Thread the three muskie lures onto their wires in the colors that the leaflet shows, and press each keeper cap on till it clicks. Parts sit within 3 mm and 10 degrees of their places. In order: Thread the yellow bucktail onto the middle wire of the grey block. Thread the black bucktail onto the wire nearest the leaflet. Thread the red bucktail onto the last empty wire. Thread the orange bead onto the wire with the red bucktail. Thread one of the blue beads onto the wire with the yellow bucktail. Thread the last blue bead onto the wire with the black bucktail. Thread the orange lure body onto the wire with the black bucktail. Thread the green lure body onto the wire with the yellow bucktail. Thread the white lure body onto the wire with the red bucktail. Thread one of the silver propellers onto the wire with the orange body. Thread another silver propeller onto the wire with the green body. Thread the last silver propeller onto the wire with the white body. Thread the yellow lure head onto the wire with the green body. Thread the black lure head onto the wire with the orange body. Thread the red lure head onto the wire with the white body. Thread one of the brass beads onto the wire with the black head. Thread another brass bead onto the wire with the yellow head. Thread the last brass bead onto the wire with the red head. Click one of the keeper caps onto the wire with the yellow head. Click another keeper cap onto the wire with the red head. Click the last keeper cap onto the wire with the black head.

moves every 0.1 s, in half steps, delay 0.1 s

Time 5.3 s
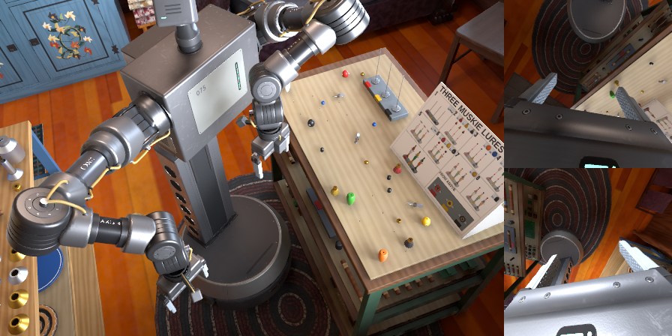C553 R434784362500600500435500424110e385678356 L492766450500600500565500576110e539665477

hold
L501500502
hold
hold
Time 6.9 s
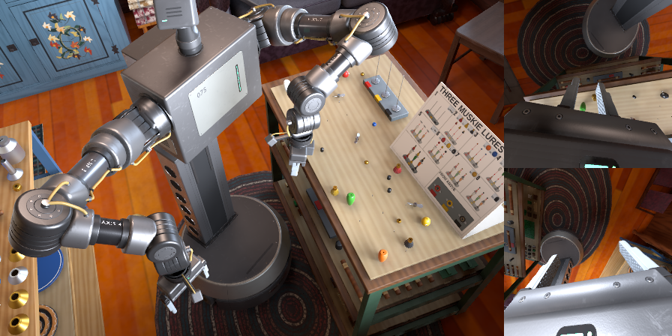C553 R434784362500600500435500424110e385678356 L510785457486599497503503600032e563685490

L534536515500462506500
L533536513498462507500
L536538514499462509500
L536536514499462509500
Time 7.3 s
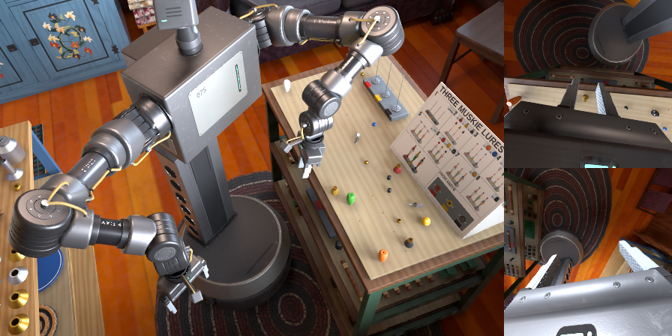C553 R434784362500600500435500424110e385678356 L518794460481598492472503596032e571694499

L536536514498462507500
L536536514498462507500
L535536512495462506500
L535536512495462506500
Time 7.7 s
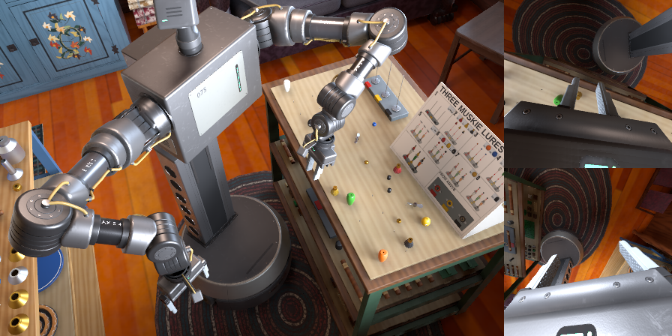C553 R434784362500600500435500424110e385678356 L524801463480597485449503586032e578703510

L535536512495462506500
R500500500 L538536514495462506500e516534554
L537536512494464506500
L537534512494462506500
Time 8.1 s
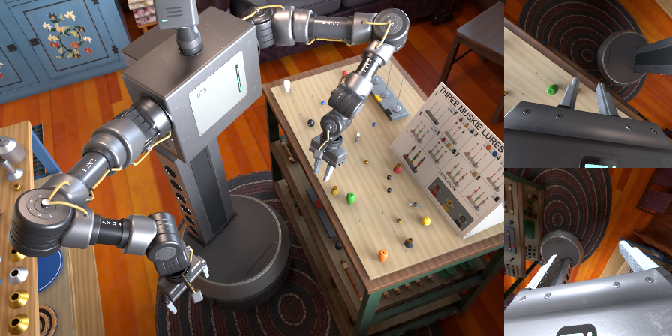C553 R434784362500600500435500424110e385678356 L532808465481595477428502569032e581711521

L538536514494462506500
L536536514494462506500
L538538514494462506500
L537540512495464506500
